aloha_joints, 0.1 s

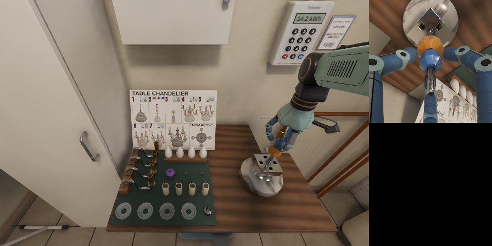R joints 16 6 95 3 70 -122, 421 -120 237, -1 0 -100, -26 97 0, 40, tips 0 -28 147, 24 14 147, -25 14 147. Torso joints 220. Base. Head 0 41. Camera 60 210 636, 75 0 -66, 0 -100 0
[0.284, 0.103, 1.658, 0.045, 1.221, -2.128, 0.28, 0.000, -0.028, 0.147, 0.024, 0.014, 0.147, -0.025, 0.014, 0.147, 0.220, 0.000, 0.000, 0.000, 0.000, 0.716]

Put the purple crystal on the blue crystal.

[0.285, 0.099, 1.646, 0.045, 1.237, -2.128, 0.29, 0.000, -0.029, 0.147, 0.025, 0.014, 0.147, -0.026, 0.014, 0.147, 0.220, 0.000, 0.000, 0.000, -0.001, 0.716]
